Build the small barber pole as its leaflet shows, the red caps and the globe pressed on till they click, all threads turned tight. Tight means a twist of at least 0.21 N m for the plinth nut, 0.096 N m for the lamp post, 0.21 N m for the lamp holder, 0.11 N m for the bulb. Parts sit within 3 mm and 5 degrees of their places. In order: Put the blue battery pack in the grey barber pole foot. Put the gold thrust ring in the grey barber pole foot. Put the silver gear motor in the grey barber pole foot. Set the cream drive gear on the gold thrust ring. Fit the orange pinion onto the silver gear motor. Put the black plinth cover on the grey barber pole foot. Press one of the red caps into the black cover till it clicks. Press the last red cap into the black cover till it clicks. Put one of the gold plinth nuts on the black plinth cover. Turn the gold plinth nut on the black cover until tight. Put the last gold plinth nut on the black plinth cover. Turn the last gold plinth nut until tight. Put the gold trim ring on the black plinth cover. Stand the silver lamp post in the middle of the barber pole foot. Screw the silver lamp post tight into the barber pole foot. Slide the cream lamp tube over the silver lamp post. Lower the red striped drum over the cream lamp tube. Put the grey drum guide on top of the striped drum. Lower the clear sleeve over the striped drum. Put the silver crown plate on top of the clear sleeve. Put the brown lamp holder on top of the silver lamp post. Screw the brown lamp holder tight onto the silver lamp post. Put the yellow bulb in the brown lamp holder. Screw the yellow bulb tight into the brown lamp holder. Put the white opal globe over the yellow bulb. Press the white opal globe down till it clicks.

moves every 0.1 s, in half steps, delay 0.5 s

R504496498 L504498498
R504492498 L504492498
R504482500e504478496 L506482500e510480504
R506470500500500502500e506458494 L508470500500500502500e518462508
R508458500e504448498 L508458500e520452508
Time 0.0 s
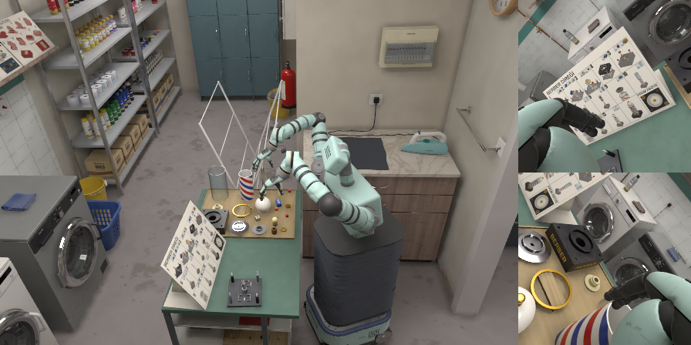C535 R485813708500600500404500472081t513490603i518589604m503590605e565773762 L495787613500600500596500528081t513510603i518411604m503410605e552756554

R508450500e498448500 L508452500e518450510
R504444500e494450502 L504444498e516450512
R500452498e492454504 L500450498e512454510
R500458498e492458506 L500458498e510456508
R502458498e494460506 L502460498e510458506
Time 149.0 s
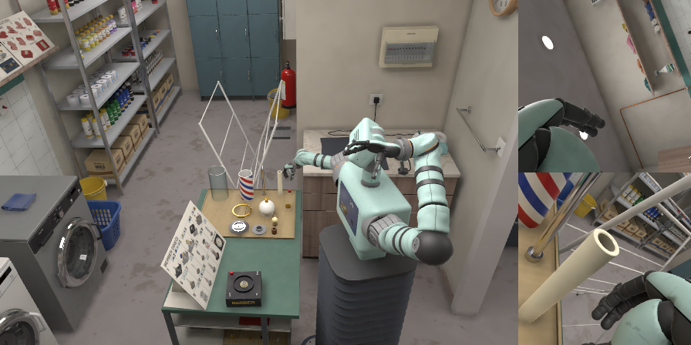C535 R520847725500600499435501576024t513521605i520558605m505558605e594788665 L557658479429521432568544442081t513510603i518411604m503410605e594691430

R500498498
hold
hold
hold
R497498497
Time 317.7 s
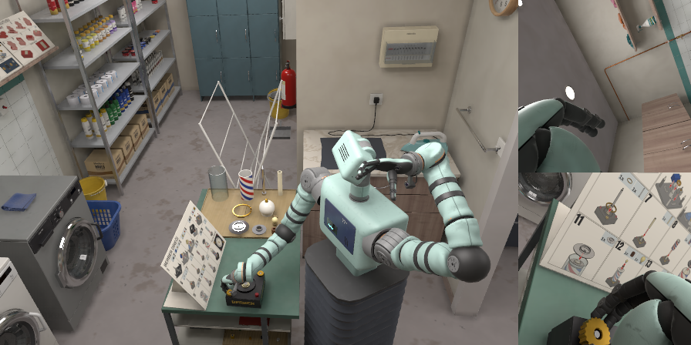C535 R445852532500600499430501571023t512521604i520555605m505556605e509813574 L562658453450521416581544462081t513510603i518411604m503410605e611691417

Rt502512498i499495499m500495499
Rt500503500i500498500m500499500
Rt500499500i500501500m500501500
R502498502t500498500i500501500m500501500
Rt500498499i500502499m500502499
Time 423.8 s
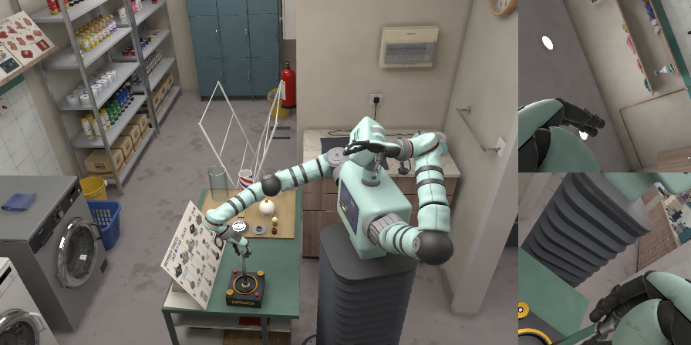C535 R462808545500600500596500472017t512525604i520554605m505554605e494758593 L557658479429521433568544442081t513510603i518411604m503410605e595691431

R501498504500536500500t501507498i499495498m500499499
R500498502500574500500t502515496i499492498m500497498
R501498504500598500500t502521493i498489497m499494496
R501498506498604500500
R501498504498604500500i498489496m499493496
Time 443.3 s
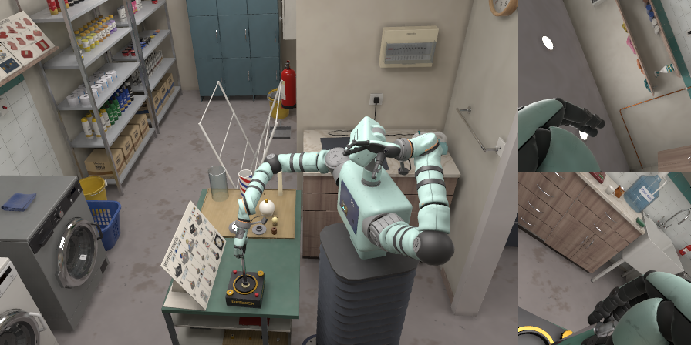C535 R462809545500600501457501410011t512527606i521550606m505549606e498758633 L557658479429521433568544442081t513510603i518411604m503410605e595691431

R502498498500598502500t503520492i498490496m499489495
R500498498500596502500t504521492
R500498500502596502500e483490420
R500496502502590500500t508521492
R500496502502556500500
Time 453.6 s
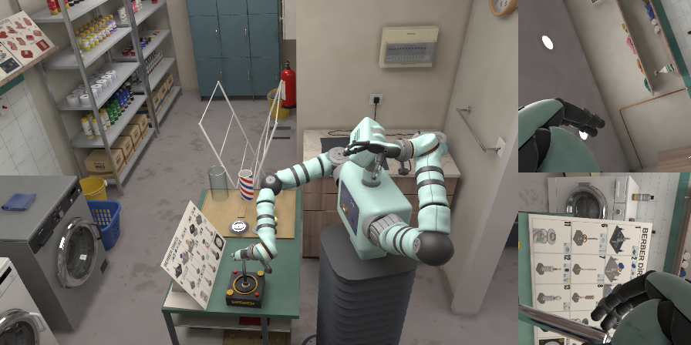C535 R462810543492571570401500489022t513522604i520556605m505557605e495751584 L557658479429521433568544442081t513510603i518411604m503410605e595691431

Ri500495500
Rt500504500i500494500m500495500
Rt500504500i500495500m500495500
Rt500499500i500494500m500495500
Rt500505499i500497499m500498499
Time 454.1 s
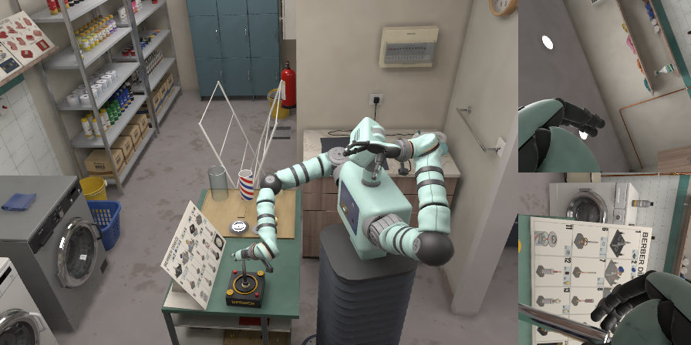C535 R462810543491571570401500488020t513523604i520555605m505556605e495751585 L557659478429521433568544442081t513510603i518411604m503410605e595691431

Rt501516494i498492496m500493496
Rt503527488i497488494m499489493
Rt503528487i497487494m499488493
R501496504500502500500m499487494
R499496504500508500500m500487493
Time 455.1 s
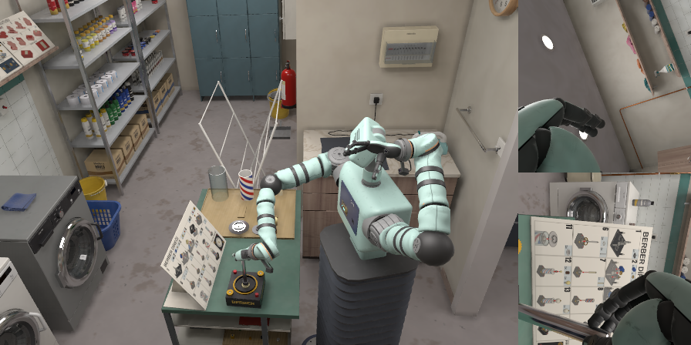C535 R462810543492571570401500489007t513529604i519547605m504550605e495751585 L557658479429521433568544442081t513510603i518411604m503410605e595691431

R500496508500520502500
R500496508500520500500i498488495m500485492
R499496506500520500500
R500496508500520502500t500522490m500484491
R502496508500520502500
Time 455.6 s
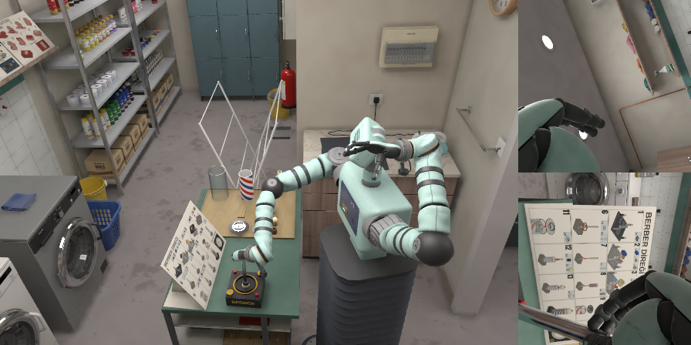C535 R462810543505571571400501507006t513530603i519546604m504550605e497751580 L557658478429521433568544442081t513510603i518411604m503410605e595690431

R502496508500520500500
R502496508500520500500
R502496510500520502500
R502496510500520502500
R504496507500518500500t503523488i499490495m500486493
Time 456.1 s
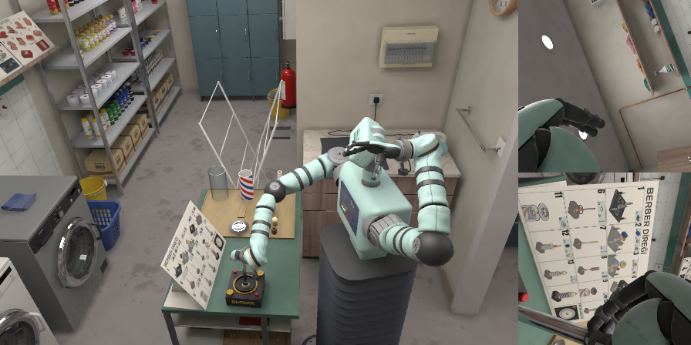C535 R461810543518570569403500525002t514532603i518544604m504550605e499751574 L556659478429521433568544442081t513510603i518411604m503410605e595690431

R506496507500510500500
hold
hold
R505496505
hold
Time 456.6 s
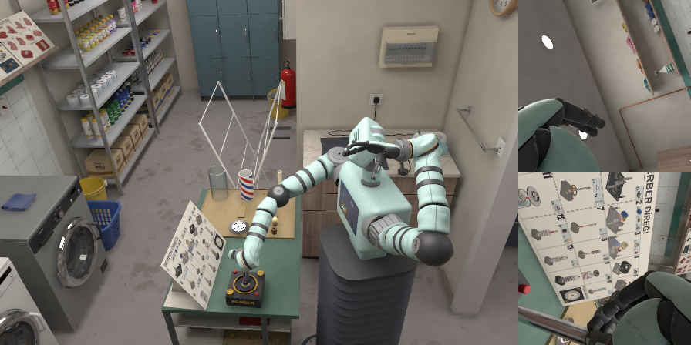C535 R461810543530570564409500542001t513533603i518543604m504550605e502752568 L556659478429521433568544442081t513510603i518411604m503410605e595690431

hold
hold
Rt502522489i497492496
R506496509t501515493i498497498m501490495
Rt499497500i500510502m501502499
Rt499483502i502520502m501512500
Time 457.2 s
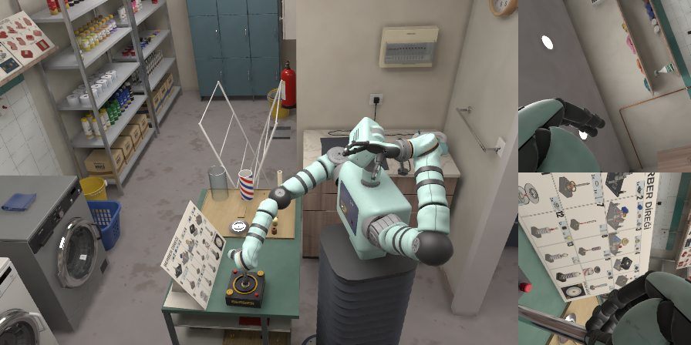C535 R461810542532570563410500545001t514533603i520542603m503550605e504753566 L556659478429521433568544442081t513510603i518411604m503410605e595690431

Rt498480502i502522502m501514500
Rt497478501i500516500m502514500
R503498505t499490500i500507500m501506500
Rt500497500m501501500
Rt501502500
Ri500499500
hold
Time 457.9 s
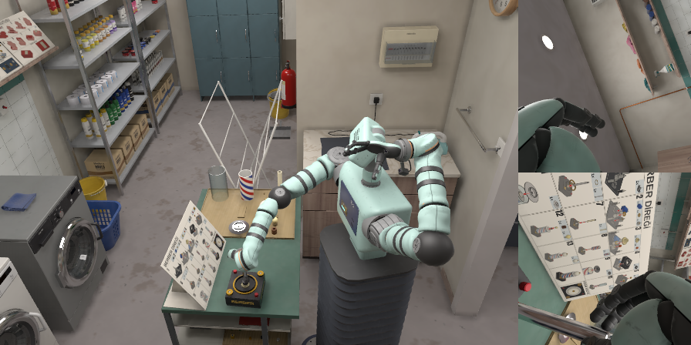C535 R461810543532570564410500545024t513522604i520558605m504559605e503753566 L557658479429521433568544442081t513510603i518411604m503410605e595690431

hold
R503494503
R503484503
R501470504
R501454506e489454506
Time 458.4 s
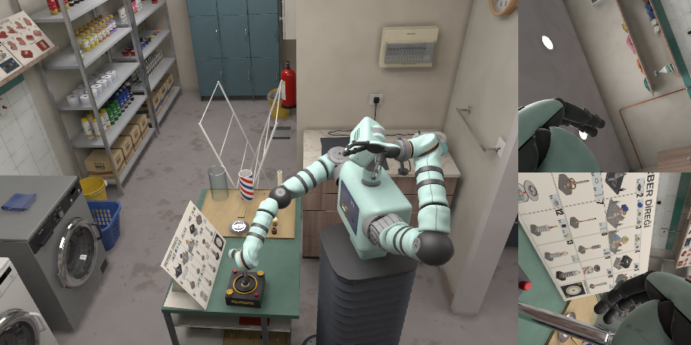C535 R461810543532570564411500545039t513514604i520565605m506565605e504753566 L556659479429521433568544442081t513510603i518411604m503410605e595691431

R504446507e490440508
R507456513494492499500e480440531
R510476516485480497500e471448553
R511486520481474496500e471462572
R511490524478472494500e470484580
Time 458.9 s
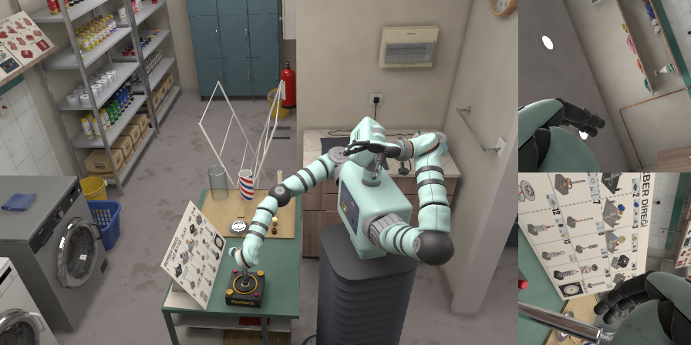C535 R461807543532570563411500545038t513514604i520564605m506565605e503750567 L557658479429521433568544442081t513510603i518411604m503410605e595690431

R512490526476470495500
R512492526477470497500
R512492526479470496500
R512492526479470496500
R512492526479470496500
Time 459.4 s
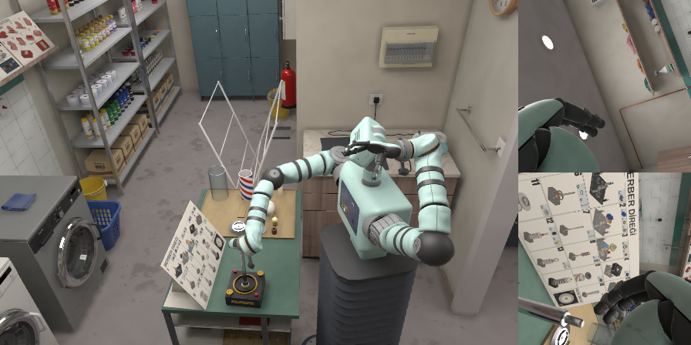C535 R463798546524576561405505532038t513514604i520564605m506565605e496736579 L557659478429521433568544442081t513510603i518411604m503410605e595690431

R512492526478470494500
R512494528480470494500e509540588
R512494528479470496500e515544587
R510494528479470496500e520536584
R510492528479470496500e526528580
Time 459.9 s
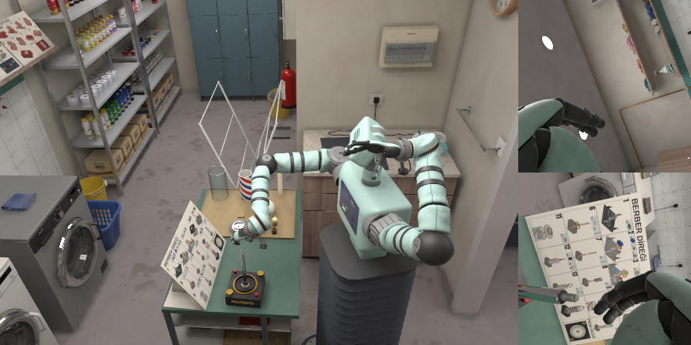C535 R465797552510587548401511501038t513514604i520564605m506565605e491737603 L557659479429521433568544442081t513510603i518411604m503410605e595691431

R512492526479470496500e530528573
R512494526478470494500e534522572
R512496526478470494500e538518572
R510494527479470496500
R509494525479472496500
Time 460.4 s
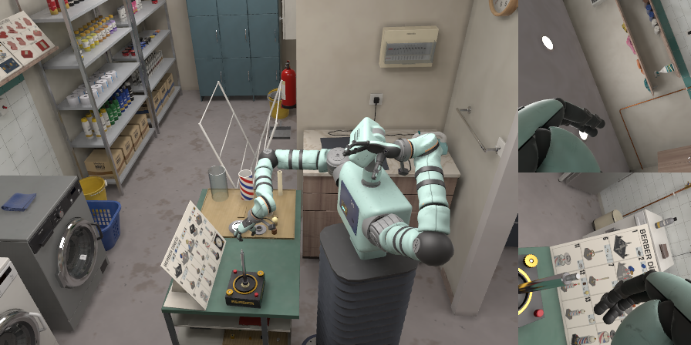C535 R467796558502595531406512469038t513514604i520564605m506565605e494746627 L557659479429521433568544442081t513510603i518411604m503410605e595691431

R509496523481474496500
R506496517487480497500
R504496509491488498500
R503496503
R500496502
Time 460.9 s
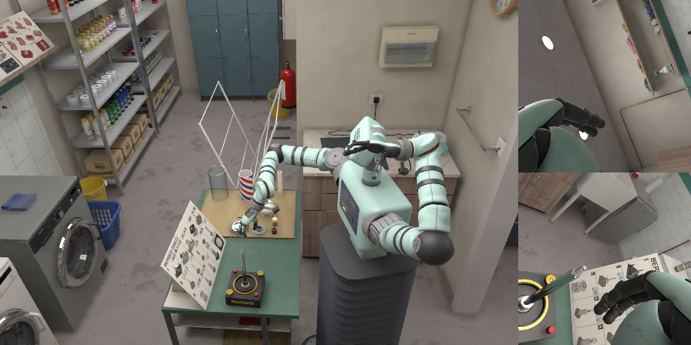C535 R470795565499599512419506442038t513514604i520564605m506565605e504751646 L557658479429521433568544442081t513510603i518411604m503410605e595691431

hold
R502498500
hold
Re504526499
Re507552492
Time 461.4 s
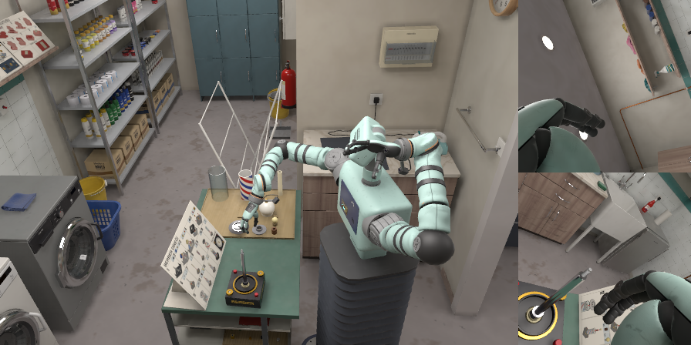C535 R471794568500600500429500429038t513514604i520564605m506565605e510752655 L557658479429521433568544442081t513510603i518411604m503410605e595691431

Re508562488
Re509564486
Re507548486
hold
hold
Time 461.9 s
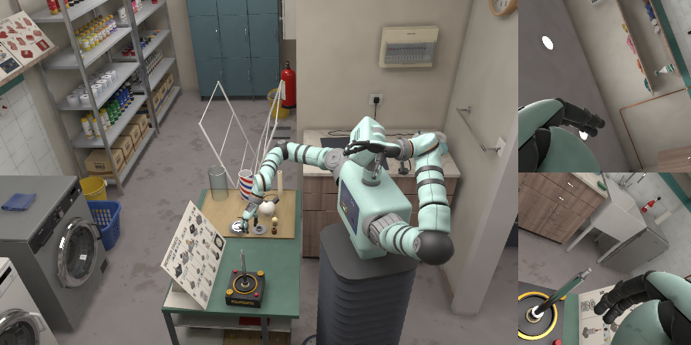C535 R471794568500600501429501429038t513514604i520564605m506565605e511755655 L557658479429521433568544442081t513510603i518411604m503410605e595691431

hold
R505500513
R508502529500504500500
R514506554500508500500
R519512580500510500500
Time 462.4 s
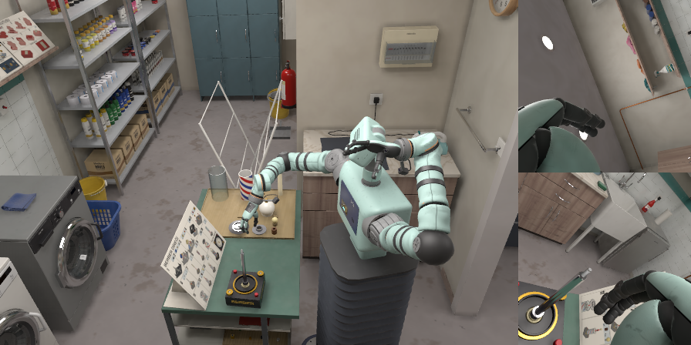C535 R471794568501600500429501429038t513514604i520564605m506565605e513767652 L557658479429521433568544442081t513510603i518411604m503410605e595691431

R523514595500512500500
R526514603500514500500e585472572
R527514605500514500500e592464566
R526516603500514500500
R524516603502514500500
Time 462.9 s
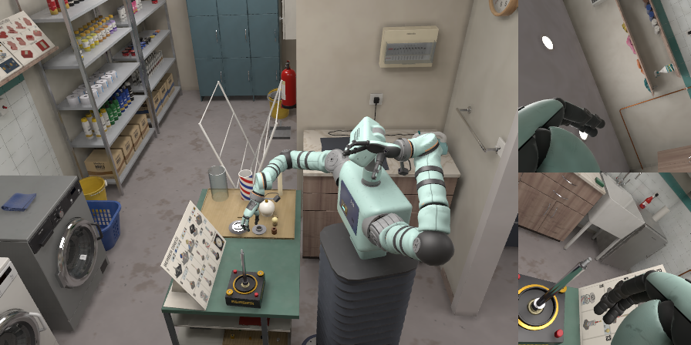C535 R473796575500600501427501432038t513514604i520564605m506565605e517766657 L557659479429521433568544442081t513510603i518411604m503410605e595691431

R524516603502514500500
R524516603500514500500e579414526 Le498500500
R524516603502514500500e570422513
R524518601502514498500e572460511
R524518601502514498500
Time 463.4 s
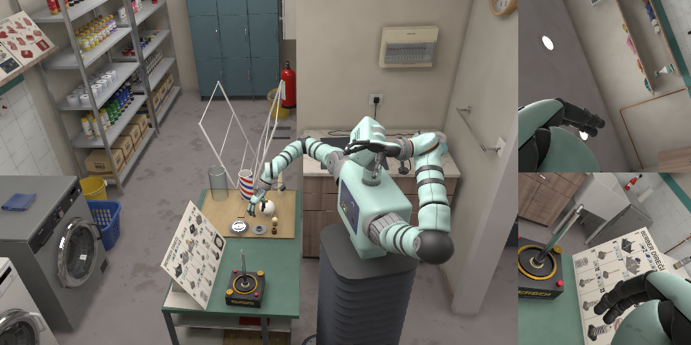C535 R479800602500600499419499441038t513514604i520564605m506565605e541757676 L557658480429521433568544442081t513510603i518411604m503410605e595691431

R525516607502514500500
R528518609502514500500
R527518607502514500500
R527518605502516498500
R525520605500516498500
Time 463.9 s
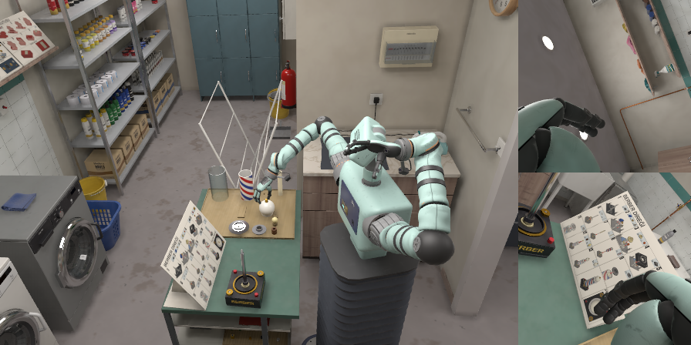C535 R486805631500600499412499452038t513514604i520564605m506565605e563738683 L557658479429521433568544442081t513510603i518411604m503410605e595691431

R524520603500514498500
R526518603502514498500
R526518603502516500500
R526520603502516500500
R524520601500514498500
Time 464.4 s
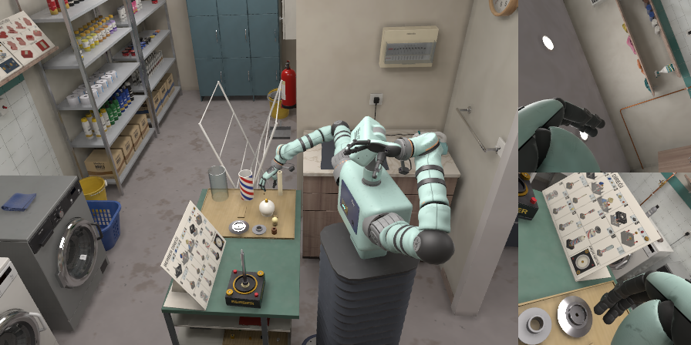C535 R492810660499600500407499464038t513514604i520564605m506565605e582747683 L557658480429521433568544442081t513510603i518411604m503410605e595691431

R524518601500514498500
R524518601502514500500
R522518593502514500500
R519518580500512498500
R513520550500508498500
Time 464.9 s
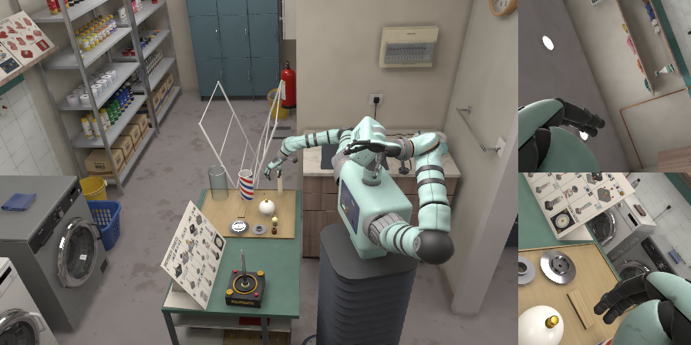C535 R499815689499600500403499477038t513514604i520564605m506565605e590754681 L557658480429521433568544442081t513510603i518411604m503410605e595691431

R507520523
R501512506502502500500
hold
hold
hold
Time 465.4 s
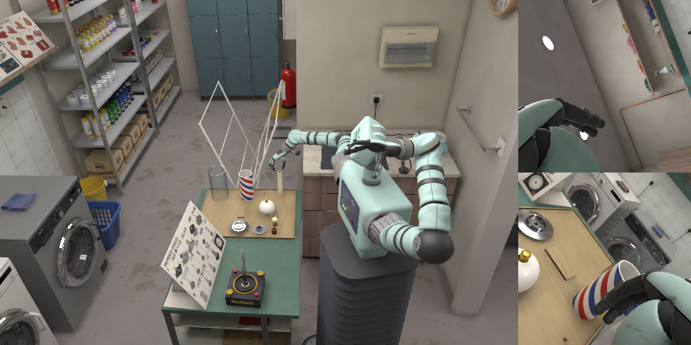C535 R506819716499600499401499489038t513514604i520564605m506565605e587762680 L557658480429521433568544442081t513510603i518411604m503410605e595691431

hold
hold
R497498497
R494498493
hold
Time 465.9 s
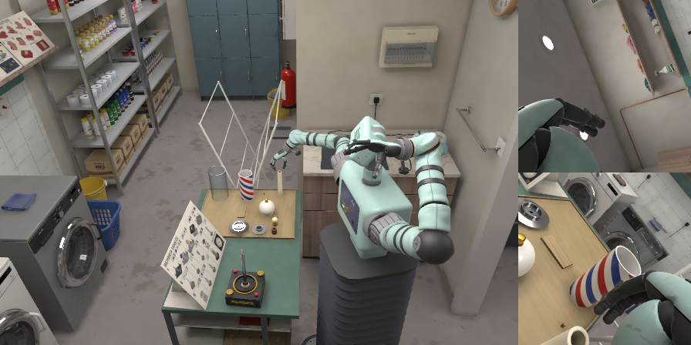C535 R507822720499600500400499491038t513514604i520564605m506565605e585764680 L557658480429521433568544442081t513510603i518411604m503410605e595691431

hold
hold
R503504497500500498500
R507516496
R503526497
R502532498
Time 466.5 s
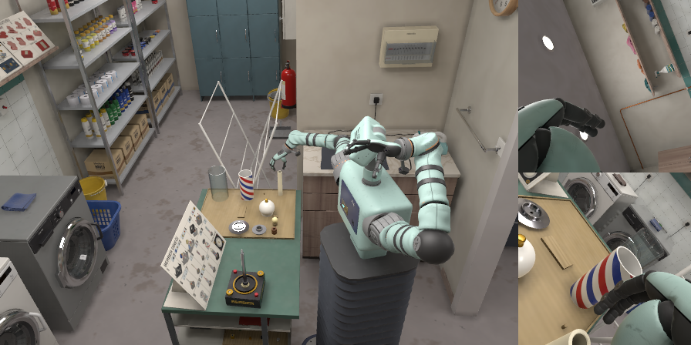C535 R506823719499600500400499491038t513514604i520564605m506565605e585764680 L557658480429521433568544442081t513510603i518411604m503410605e595691431

R500530498
R499522496
R499510496
hold
hold
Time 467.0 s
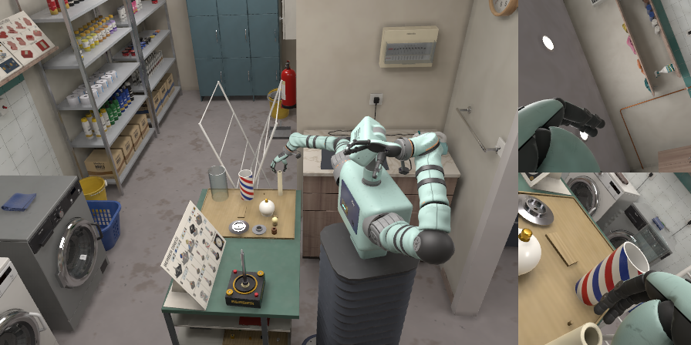C535 R507827719500600499400500491038t513514604i520564605m506565605e584766679 L557658480429521433568544442081t513510603i518411604m503410605e595691431

hold
hold
hold
R500496500
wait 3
Rt500504500i500495500m500495500
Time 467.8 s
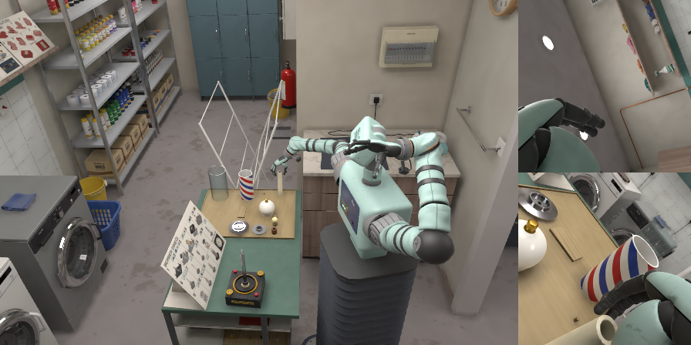C535 R507832719500600500400500491038t513514604i520564605m506565605e583770678 L557658480429521433568544442081t513510603i518411604m503410605e595691431

hold
Ri500495500m500495500
Rt500503500i500495500m500495500
Rt500503500i500495500m500495500
Rt500503500i500495500m500495500
Rt500503500i500495500m500495500
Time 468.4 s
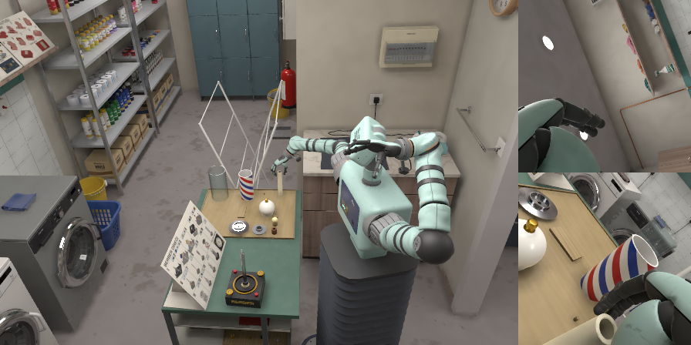C535 R507832719500600500400500491034t513516604i520562605m506563605e583770678 L557658480429521433568544442081t513510603i518411604m503410605e595691431

Rt500503500i500495500m500495500
Rt500499500i500494500m499500500
Rt500503499i499498499m500498499
Rt501511497i499496498m500496498
Rt501519495i498494497m500492497
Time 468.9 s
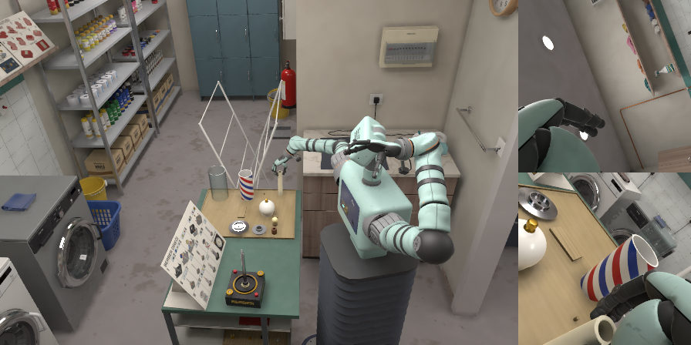C535 R507832719500600500400500491023t513520604i520555605m506556605e583770678 L557658480429521433568544442081t513510603i518411604m503410605e595691431

R497492497t501514497i499495498m500494498
R499482496i499494498
R500470498
R500460498m499493497
R499458496t501513497e508468508
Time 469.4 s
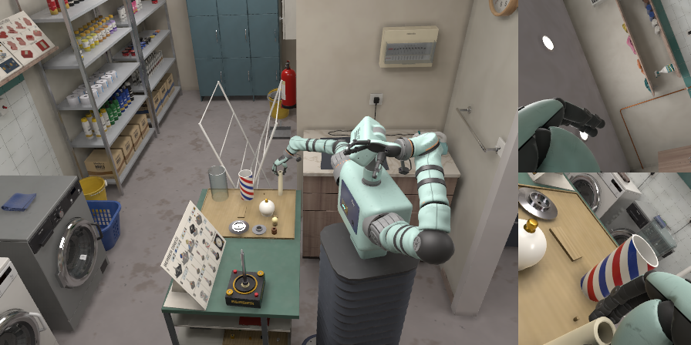C535 R507832719500600500400500491020t513520604i520552605m506553605e583770678 L557658480429521433568544442081t513510603i518411604m503410605e595691431

R497466497
R498480498i499493498
R500490498t501514496
Rm500493497
hold
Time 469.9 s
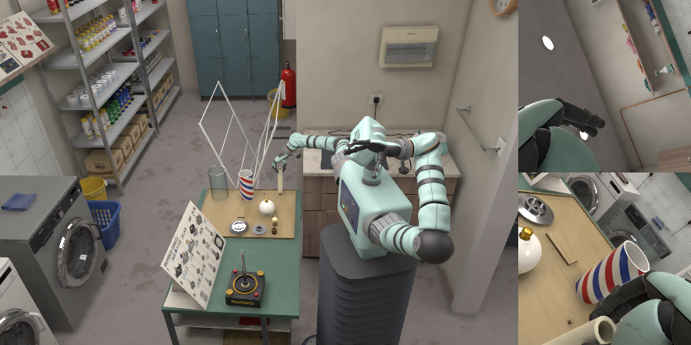C535 R507825719500600500400500491019t513522604i520552605m505553605e585766679 L557658480429521433568544442081t513510603i518411604m503410605e595691431

Rt501515496i498492498m500492497
Re501520494
Rt501516496e497554484
Re488582472
R498498498t501517495i498491497m500491497e474590465
